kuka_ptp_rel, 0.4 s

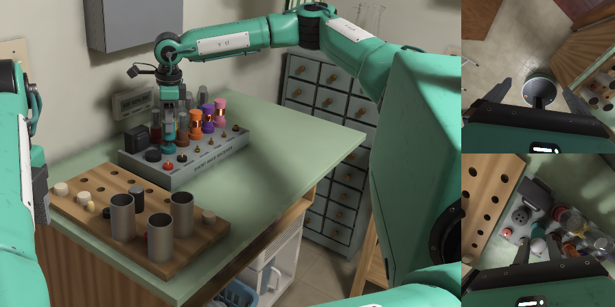R joints 99 67 -110 84 -85 79 -1, 600 -529 1031, 0 0 -100, 29 -96 0, 33. L joints 92 31 -80 91 -88 101 -120, 622 135 1165, 0 0 -100, 0 -100 0, 110. Torso joints 728. Base. Camera 310 555 1572, 9 -87 -49, -99 -14 6

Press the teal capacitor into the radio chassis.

R: PTP_REL {A1 -0.89, A2 -0.20, A3 -0.06, A4 -0.26, A5 -0.16, A6 -0.90, A7 -0.02}
R: GRIP(0.0)
